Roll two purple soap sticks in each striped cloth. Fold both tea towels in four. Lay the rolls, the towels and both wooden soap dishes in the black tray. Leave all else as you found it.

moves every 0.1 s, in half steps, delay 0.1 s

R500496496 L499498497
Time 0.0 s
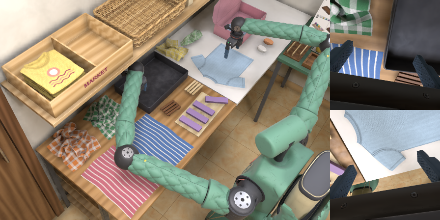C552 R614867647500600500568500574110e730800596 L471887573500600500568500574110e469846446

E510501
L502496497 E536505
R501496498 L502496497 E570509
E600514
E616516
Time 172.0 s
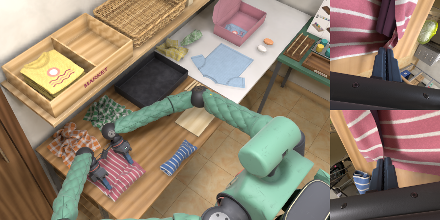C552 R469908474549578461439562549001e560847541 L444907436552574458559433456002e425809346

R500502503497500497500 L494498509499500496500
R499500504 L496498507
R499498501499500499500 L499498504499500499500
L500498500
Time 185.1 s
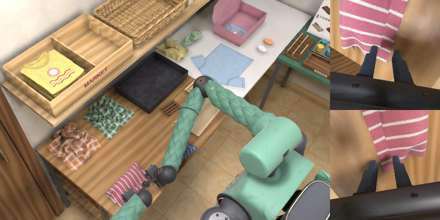C552 R492909454459585533434447554028e563835548 L466909422462588530568548445028e434812302

R503438548489500486500 L496450527481500479500
R501438576487500485512 L488454544481500479510
R496450591487500485500 L488466550484500482500
R491468589488500486500 L492480545488500486507
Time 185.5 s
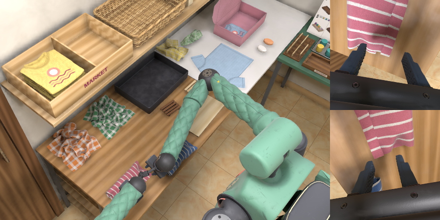C552 R494897462467591526430458558040e572827556 L466900425476595518574530440066e432805307

R486480586490500487500 L498492537491500489500e484482554
R480482589491498489500 L499492535493502490508
R476486594491498489500 L502494535493502490500
R474490595491498489500 L502496535493500490507
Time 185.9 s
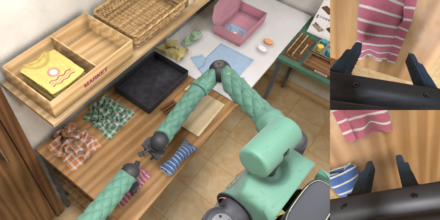C552 R490892480476595519426470560040e585820564 L464897434486598511576518438081e429801317

R471490598491500489500e530484515 L503496534491500492500
R473492597491500489500 L505496530491500492500
R473494597493500490500 L502496527493500493500
R473496597493498490500 L500496523497500494500
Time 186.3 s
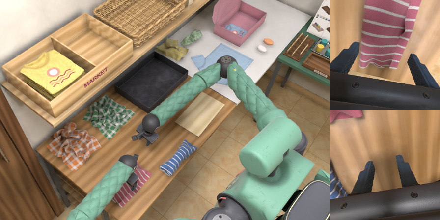C552 R484891500484598512424480561040e592817568 L464897441492600505577510437088e427800327

R472500598494498492500 L499500521499500496500
R470502597494500492500e499502499 L500500520497500497503e495498537
R467502599493500493500e494502497 L499502521497500497500
R467500599493498493500e486502495 L500504520497500497500
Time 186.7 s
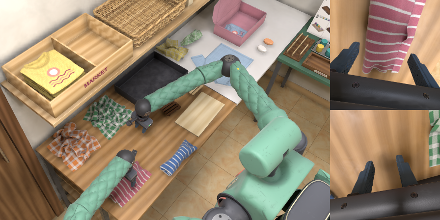C552 R478891520491599507422489562040e596817569 L464897445496600503577505437088e426800332

R470504594496498493500 L500506517497500497500
R470502588496500493500 L500502514497500497500
R471504581496500493500 L500502508497500497500
R473508577494498494500 L503504506
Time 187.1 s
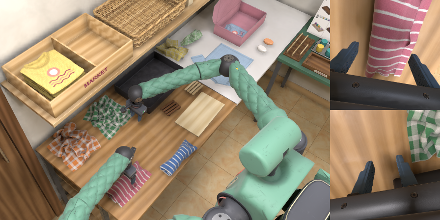C552 R471892539497600503421496561040e594817568 L463899449498600501577502437091e425800337

R475516568 L503504506499500499500
R478522565e467514485 L503504506
R478530557501498501500e462518482 L503504503
R479530550 L504506501
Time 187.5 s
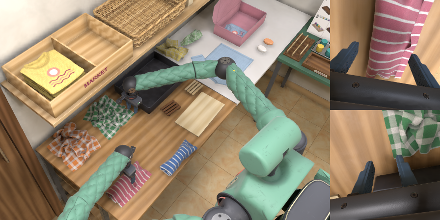C552 R465896554500600499420500561040e590819566 L463900451499600500577500437091e425800339

R490522530
R499506513
hold
hold
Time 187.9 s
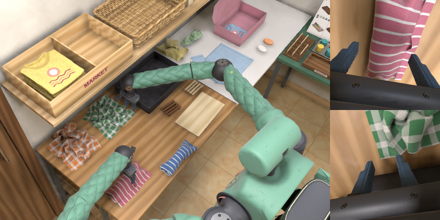C552 R462901561500600500420500560040e587821565 L463901451499600500577500437091e425801339

hold
hold
R501500499
hold
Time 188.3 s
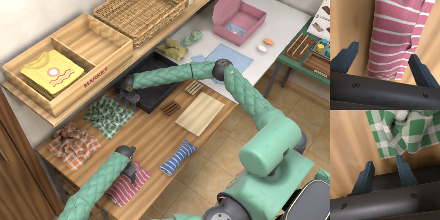C552 R462901561499600500420499560040e587821565 L463901451499600500577501437091e425801339

hold
hold
L500512500500500500495
L499528501500500500493
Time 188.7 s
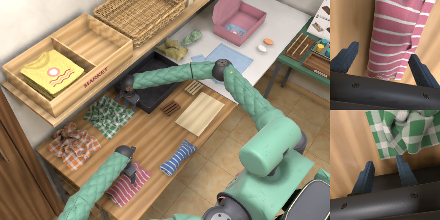C552 R462901561499600500420499560040e587821565 L463901451499600500577501437091e425801339

L499536501
L500534503501500499500
L501530501e499518518
L503528500e499514521
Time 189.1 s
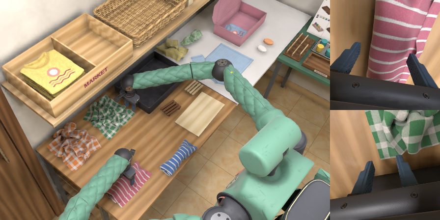C552 R462901561499600500420499560040e587821565 L462909451500600500577500437084e425804340

R503496500 L504526499
L504526499
L503516500
hold
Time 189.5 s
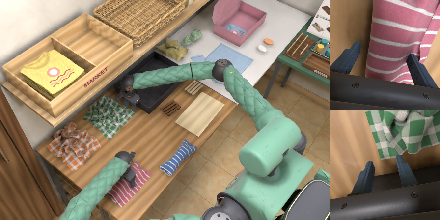C552 R462901561499600500420499560040e587821565 L463915451500600500577500437084e425807342

hold
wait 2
L503496500499500501496
hold
L503496500500500500500
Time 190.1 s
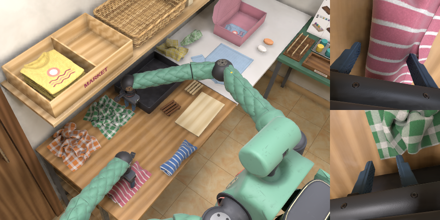C552 R462901561499600500420499560040e587821565 L462915451500600500577500437080e425807342

L503498500500500500496
hold
L503498500500500500496
hold
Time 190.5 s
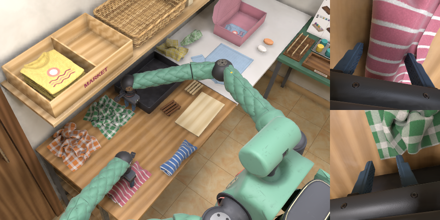C552 R462901561499600500420499560040e587821565 L463915451500600500577500437072e425807343

L501496499500500500496
hold
L503496500500500500496
hold
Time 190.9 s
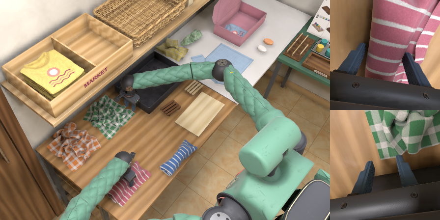C552 R462901561499600500420499560040e587821565 L462915451500600500577500437064e425807342

L503498500500500500496
hold
L503498500500500500496
hold
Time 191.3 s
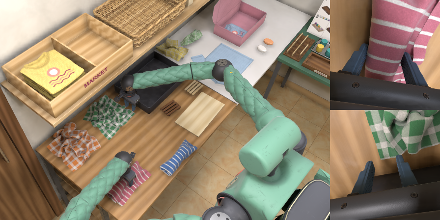C552 R462901561499600500420499560040e587821565 L462915451500600500577500437056e425807342

L501496501501500501496
hold
L503496500499500501496
hold
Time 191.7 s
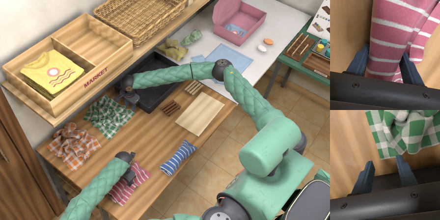C552 R462901561499600500420499560040e587821565 L462915451500600500577500437049e425807342

L503498500500500500496
hold
L501498499500500500496
hold
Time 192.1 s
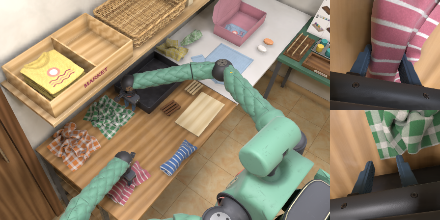C552 R462901561499600500420499560040e587821565 L462915451500600500577500437044e425807342

L503498500
hold
L503498500501500501496
hold
hold
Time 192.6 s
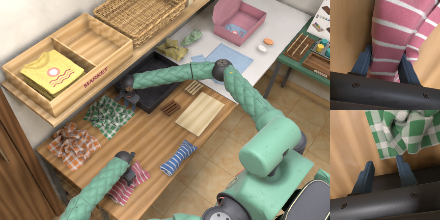C552 R462901561499600500420499560040e587821565 L462915451500600500577500437043e425807342

hold
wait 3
L503484500
L504468499
L507456498
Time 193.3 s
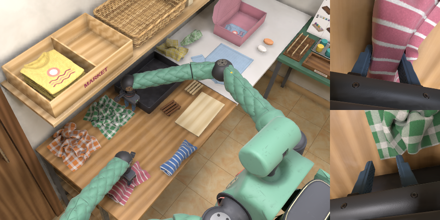C552 R462901561499600500420499560040e587821565 L462913451500600500578500437043e425807342

L508452497
L511452494e500478500
L514450491
L520450486
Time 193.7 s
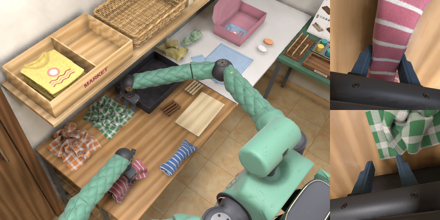C552 R462901561499600500420499560040e587821565 L464904450500600501577500437043e425803339

L522454483
L517468488
L507486496
hold
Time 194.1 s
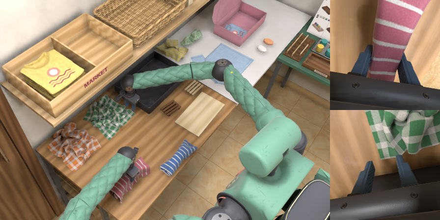C552 R462901561499600500420499560040e587821565 L467897448500600501577500437043e425800336

hold
hold
L504496499
hold
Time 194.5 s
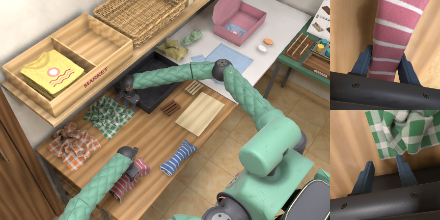C552 R462901561499600500420500560040e587821565 L467897448500600500577500437043e425799336

hold
hold
hold
hold
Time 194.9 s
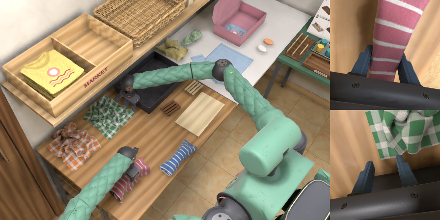C552 R462901561499600500420499560040e587821565 L467897448500600500577500437043e425800336

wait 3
L514504491
L525512483
L532518476
L529518476
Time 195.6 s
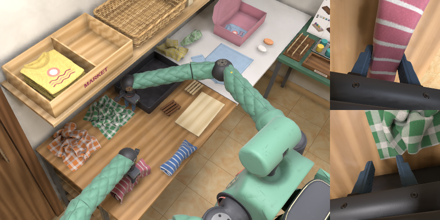C552 R462901561499600500420499560040e587821565 L469899446500600500577500437043e426801335

L531518477e499510504
L529518478
L531520480
L531524477
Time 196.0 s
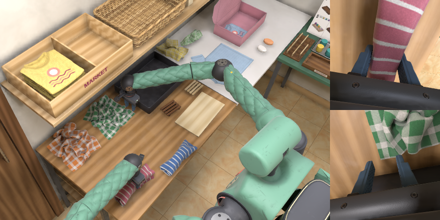C552 R462901561499600500420499560040e587821565 L475903441500600500578500437043e426803334

L529520478
L527518478
L528516480
L527514478
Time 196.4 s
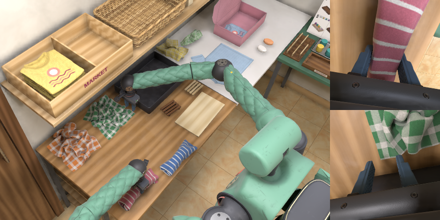C552 R462901561499600500420499560040e587821565 L480909437500600500577500437043e426806333

L524512481
L522512483e499506507
L517508488e499504510
hold
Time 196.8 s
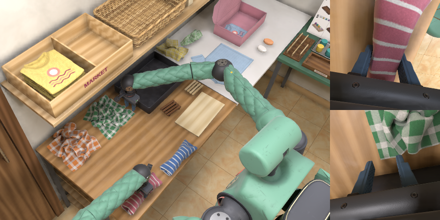C552 R462901561499600500420499560040e587821565 L485912433500600500578500437043e426809333

hold
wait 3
L504500499
L506502497
L506506497
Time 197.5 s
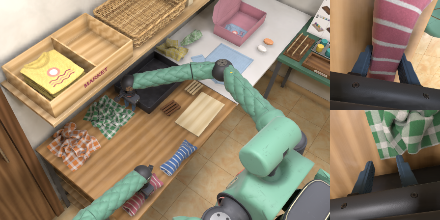C552 R462901561499600500420499560040e587821565 L485913432500600500577500437043e426809333

L504506499
L503506500
L503506500
L503506500
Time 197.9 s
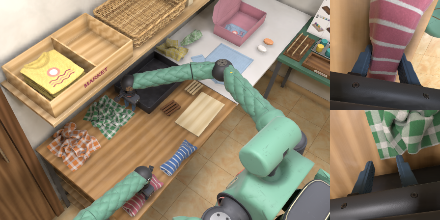C552 R462901561499600500420499560040e587821565 L486914432500600500577500437043e426810333

L503504500
L503496500
L504496499
hold
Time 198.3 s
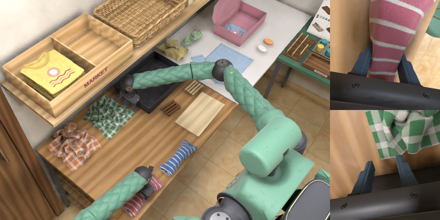C552 R462901561499600500420499560040e587821565 L486914432500600500577500437043e426810333

hold
hold
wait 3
L503498500500500500533
hold
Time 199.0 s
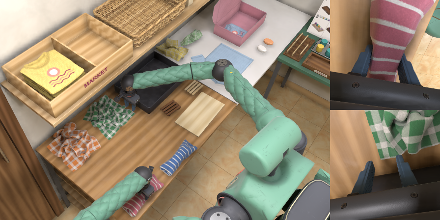C552 R462901561499600500420499560040e587821565 L486915432500600500577500437043e426810333

hold
hold
hold
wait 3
L503470500
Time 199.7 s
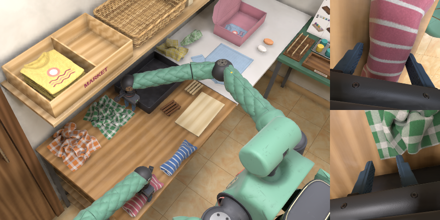C552 R462901561499600500420499560040e587821565 L486915432500600500577500437076e426810333

L503446500
L501436501
L501444504500500500495
L493452516
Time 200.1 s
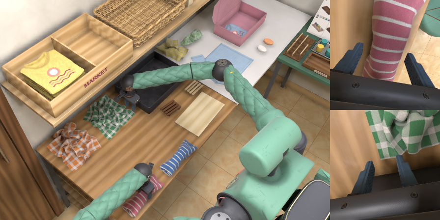C552 R462901561499600500420499560040e587821565 L486905432500600501577500437076e426806331

L483462531499500501488e496476530
L468468558e494478552
L457474581500500500495e492480565
L450480591
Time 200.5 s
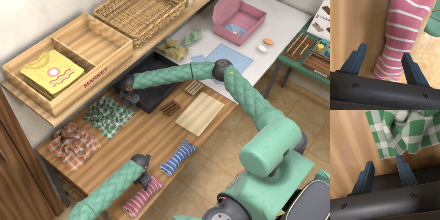C552 R462901561499600500420499560040e587821565 L481898441500600500578500437059e426801334

L450484591500498500500
L454490587500496500500
L457492587500496500494e498500576
L459494588501496501500e501502582
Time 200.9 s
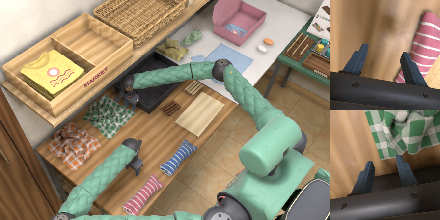C552 R462901561499600500420499560040e587821565 L470896459501600500579499438053e425799347

L459494591501496501500e502500583
L457494590501496501500
L457494590500496500494
L457496590500496500500
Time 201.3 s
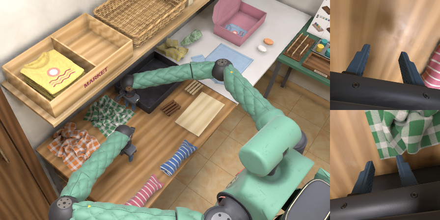C552 R462901561499600500420499560040e587821565 L461895478500600500580500440047e425798362

L460494587501496501500e511510580
L460494584501494501500
L460496578500494503494
L458496574
